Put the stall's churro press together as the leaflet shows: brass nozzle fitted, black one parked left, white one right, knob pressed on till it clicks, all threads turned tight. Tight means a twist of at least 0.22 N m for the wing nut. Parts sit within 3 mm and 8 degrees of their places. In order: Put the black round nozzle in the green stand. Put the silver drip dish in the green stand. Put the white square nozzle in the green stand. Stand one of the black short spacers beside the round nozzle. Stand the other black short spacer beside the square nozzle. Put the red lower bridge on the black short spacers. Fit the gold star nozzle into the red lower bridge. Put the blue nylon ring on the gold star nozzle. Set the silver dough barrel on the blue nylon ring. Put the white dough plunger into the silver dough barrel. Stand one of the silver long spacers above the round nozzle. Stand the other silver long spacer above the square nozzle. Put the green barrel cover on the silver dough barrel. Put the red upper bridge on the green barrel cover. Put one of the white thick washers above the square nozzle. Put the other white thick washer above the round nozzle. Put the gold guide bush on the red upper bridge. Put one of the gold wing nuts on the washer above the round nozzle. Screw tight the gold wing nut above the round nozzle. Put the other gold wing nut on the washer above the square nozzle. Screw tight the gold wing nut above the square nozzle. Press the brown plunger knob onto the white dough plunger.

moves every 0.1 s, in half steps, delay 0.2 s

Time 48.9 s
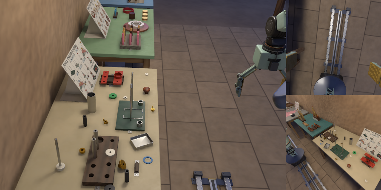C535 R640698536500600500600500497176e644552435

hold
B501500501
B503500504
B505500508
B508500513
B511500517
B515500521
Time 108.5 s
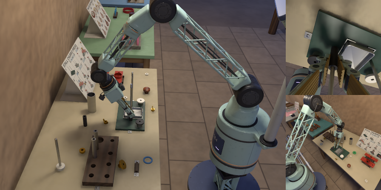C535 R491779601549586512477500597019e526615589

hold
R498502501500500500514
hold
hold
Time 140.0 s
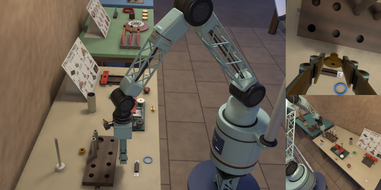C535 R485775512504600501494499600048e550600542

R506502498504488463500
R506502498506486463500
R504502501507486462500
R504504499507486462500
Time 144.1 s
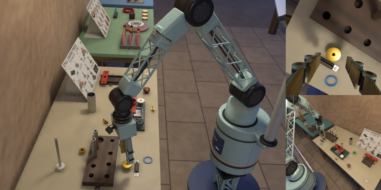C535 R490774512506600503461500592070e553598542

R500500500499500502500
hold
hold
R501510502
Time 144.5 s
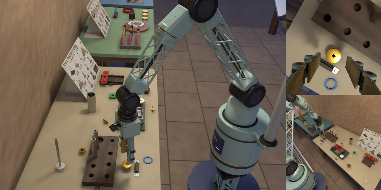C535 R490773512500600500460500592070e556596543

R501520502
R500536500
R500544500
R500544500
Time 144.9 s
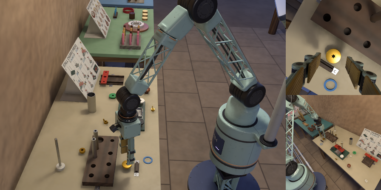C535 R490775512500600500460500592070e555597543

R500534500
R500522500
R500518500
hold
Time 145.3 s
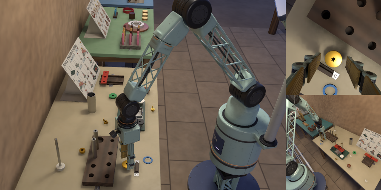C535 R490783512500600500460500592070e550601541

hold
hold
hold
R498500501500500500460
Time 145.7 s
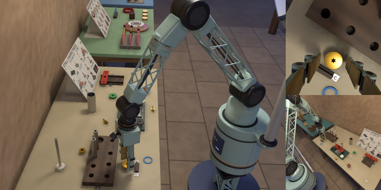C535 R490786512500600500460500592070e549603540

R500500500500500500460
R500500500500500500460
hold
R500500500500500500460
R500500500500500500490
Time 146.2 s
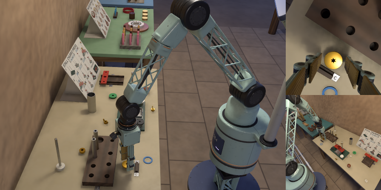C535 R490786512500600500460500592058e549602540

R500498500500500500490
R500488500500500500490
R499472504
R499446517
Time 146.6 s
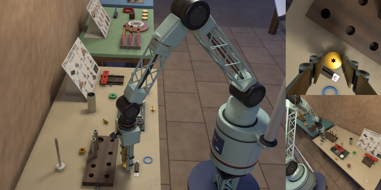C535 R490786512500600500460500592049e549602540

R502426533499498498500
R502414556
R503416572501496498500
R502422583502496499500
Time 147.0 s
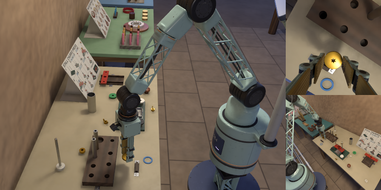C535 R490773517500600499459500591049e554596545

R503424585502496499500
R503426587504496499500
R501426587503496497500
R501428587503496497500
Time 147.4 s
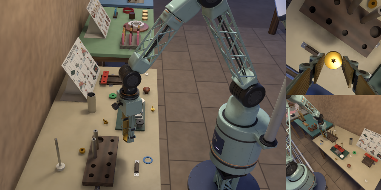C535 R490757534499600498457501590049e565586558

R501428587504496499500
R503426587504496499500
R504426589504496499500
R502428589504496499500
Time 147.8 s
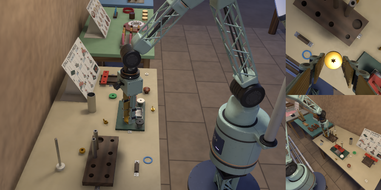C535 R490742552499600498454501589049e575578570

R501428587504496499500
R501426587504496499500
R501426587504496499500
R501430587504496499500
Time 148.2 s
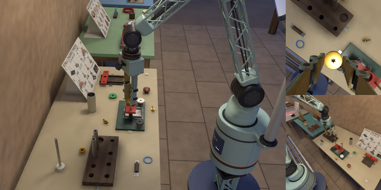C535 R491726570499600498451501587049e586573580

R502432589504496499500
R502446598505496496500
R502464604504496499500
R502490604504494499500
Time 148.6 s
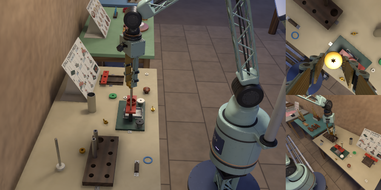C535 R492711589499600498449501586049e595570587

R503512599
R499544580506496498500
R499572559
R499596538
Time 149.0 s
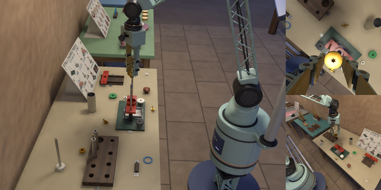C535 R492710609499600498446502584049e596569594

R501606523
R501606510
R501602504
R500586500501498502500
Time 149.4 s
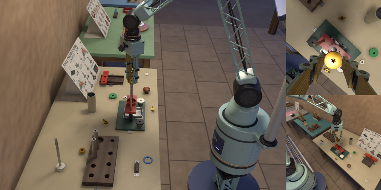C535 R492730617501600499445501584049e585574598

R499568498
R502544499501500502500
R502526499
R502510499
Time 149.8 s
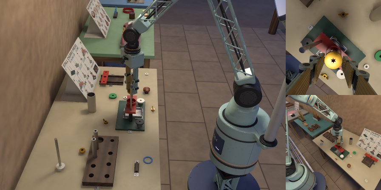C535 R492747617501600500444501583049e575579600

hold
hold
R500512500
R500526500
R498542501
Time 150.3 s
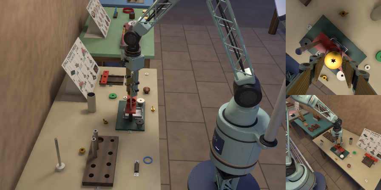C535 R492749617500600500445500583049e573580601

R500548500
R500542500
R502528499
R502518499
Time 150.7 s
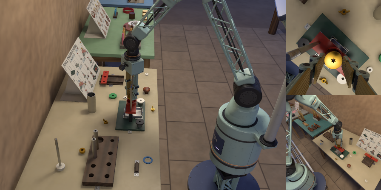C535 R492757617500600500445500583049e567583602

R500514500500500500510
R500506500500500500509
hold
R500500500
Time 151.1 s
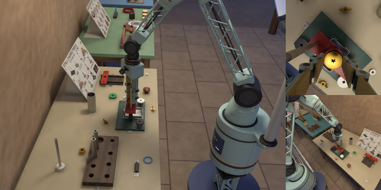C535 R492762617500600500445500583051e564585603

hold
hold
hold
hold
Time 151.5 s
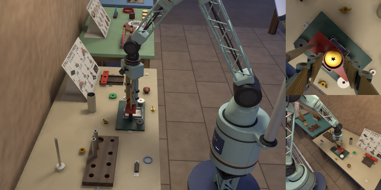C535 R492762617500600500445500583058e564585603

hold
R500488500
R500472500
R500444500
R500422500
R502404499
R500396500
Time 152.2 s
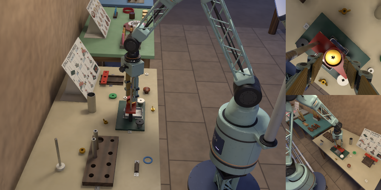C535 R492756617500600500445500583058e568582602

R500392500
R500394500
R501402496
R502416487499500498512
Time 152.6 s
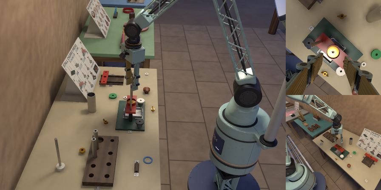C535 R492735617499600500445499583058e582575599

R509436462
R518456434
R525478409
R528496398
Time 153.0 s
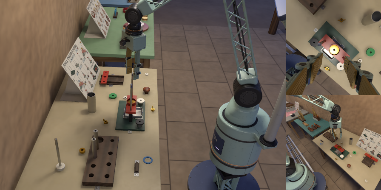C535 R493717614499600500445499583066e593570596

R527514394
R526530398
R526548405
R525560411
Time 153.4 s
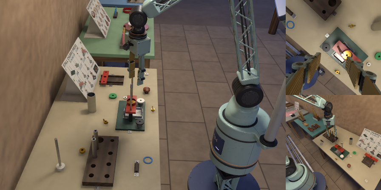C535 R498715593499600502445498583070e600568588

R521570416
R520576421
R521580425
R521580425
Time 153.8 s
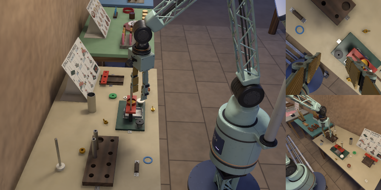C535 R503727574499600502445498583070e596569581

R519582425
R519580425
R519580425
R522580427
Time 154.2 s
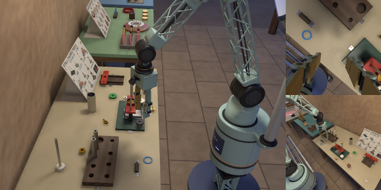C535 R508743559500600502445498583070e587573574

R519580425
R520580427
R519576430
R518570434
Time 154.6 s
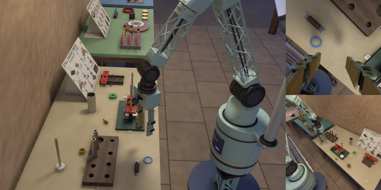C535 R512760543500600502445498583070e577579563

R517558445
R513548459
R508532472
R505520482
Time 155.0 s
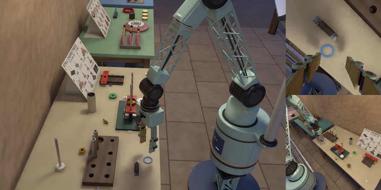C535 R515774530500600502445498583070e568586551

hold
R499504498
hold
hold
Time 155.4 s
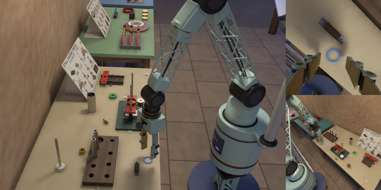C535 R516779525500600501445499583070e565589547

R500510500
R500520500
R499536498
R499542498
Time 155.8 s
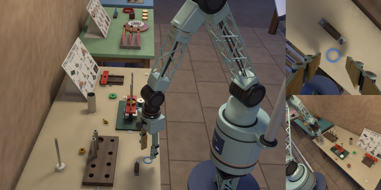C535 R516779526500600500445500583070e564589548

R500544500
R500534500
R501522502
R500516500
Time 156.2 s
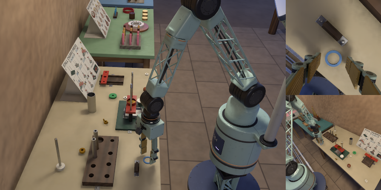C535 R516788525500600500445500583070e558594544

R500508500
hold
hold
R500500500500500500460
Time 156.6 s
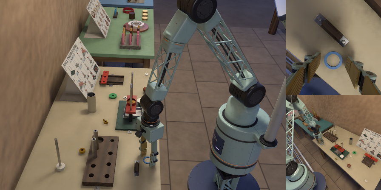C535 R516791525500600500445500583070e555597543

R500500500500500500460
R500500500500500500460
R500500500500500500460
R500500500500500500460
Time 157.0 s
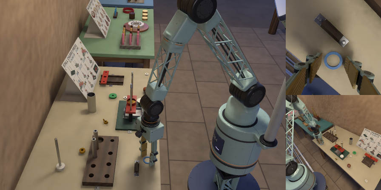C535 R516791525500600500445500583057e555596543

R500500500500500500490
R500498500500500500490
R500486500500500500490
R501470502
R497442511
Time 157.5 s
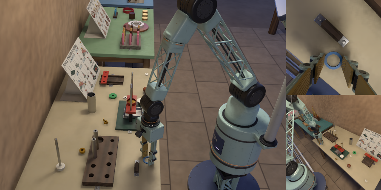C535 R516791525500600500445500583048e555596543

R493422525
R489408545
R484408559
R481410570
